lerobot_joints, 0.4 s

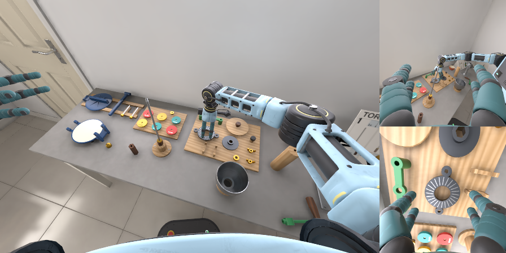R joints 73 20 -91 62 -101 77 55, 561 -122 863, 0 0 -100, -98 21 0, 97, tips 19 -57 131, 19 57 131, -19 58 131, -19 -57 131. L joints 3 50 37 101 -47 91 -127, 412 348 1231, 34 -94 -7, -90 -34 26, 112, tips 19 66 131, 19 -66 131, -19 -66 131, -19 66 131. Torso joints 749. Base. Camera 128 -3 1441, 61 -4 -79, -7 -100 0
{"right_j1.pos": 73.1, "right_j2.pos": 20.4, "right_j3.pos": -90.7, "right_j4.pos": 62.2, "right_j5.pos": -101.1, "right_j6.pos": 76.9, "right_j7.pos": 55.2, "right_grip.pos": 87, "right_thumb_x.pos": 18.6, "right_thumb_y.pos": -56.7, "right_thumb_z.pos": 130.9, "right_index_x.pos": 18.6, "right_index_y.pos": 56.7, "right_index_z.pos": 130.8, "right_middle_x.pos": -18.6, "right_middle_y.pos": 57.6, "right_middle_z.pos": 131.2, "right_ring_x.pos": -18.6, "right_ring_y.pos": -57.5, "right_ring_z.pos": 131.2, "left_j1.pos": 2.7, "left_j2.pos": 50.3, "left_j3.pos": 37.3, "left_j4.pos": 100.7, "left_j5.pos": -47.1, "left_j6.pos": 90.6, "left_j7.pos": -127.3, "left_grip.pos": 100, "left_thumb_x.pos": 18.5, "left_thumb_y.pos": 66.1, "left_thumb_z.pos": 131.0, "left_index_x.pos": 18.6, "left_index_y.pos": -66.1, "left_index_z.pos": 131.0, "left_middle_x.pos": -18.6, "left_middle_y.pos": -66.1, "left_middle_z.pos": 131.0, "left_ring_x.pos": -18.6, "left_ring_y.pos": 66.1, "left_ring_z.pos": 131.0, "t1.pos": 748.6, "forward.pos": 0.0, "left.pos": 0.0, "turn_left.pos": 0.0}

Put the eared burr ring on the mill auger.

{"right_j1.pos": 71.0, "right_j2.pos": 18.4, "right_j3.pos": -91.4, "right_j4.pos": 58.4, "right_j5.pos": -101.9, "right_j6.pos": 74.3, "right_j7.pos": 53.9, "right_grip.pos": 87, "right_thumb_x.pos": 18.6, "right_thumb_y.pos": -56.4, "right_thumb_z.pos": 131.0, "right_index_x.pos": 18.6, "right_index_y.pos": 56.7, "right_index_z.pos": 130.8, "right_middle_x.pos": -18.6, "right_middle_y.pos": 57.8, "right_middle_z.pos": 131.2, "right_ring_x.pos": -18.6, "right_ring_y.pos": -57.7, "right_ring_z.pos": 131.5, "left_j1.pos": 2.8, "left_j2.pos": 50.3, "left_j3.pos": 37.2, "left_j4.pos": 100.6, "left_j5.pos": -47.1, "left_j6.pos": 90.6, "left_j7.pos": -127.3, "left_grip.pos": 100, "left_thumb_x.pos": 18.5, "left_thumb_y.pos": 66.1, "left_thumb_z.pos": 131.0, "left_index_x.pos": 18.6, "left_index_y.pos": -66.2, "left_index_z.pos": 131.0, "left_middle_x.pos": -18.6, "left_middle_y.pos": -66.2, "left_middle_z.pos": 131.0, "left_ring_x.pos": -18.6, "left_ring_y.pos": 66.2, "left_ring_z.pos": 131.0, "t1.pos": 748.6, "forward.pos": 0.0, "left.pos": 0.1, "turn_left.pos": 0.0}
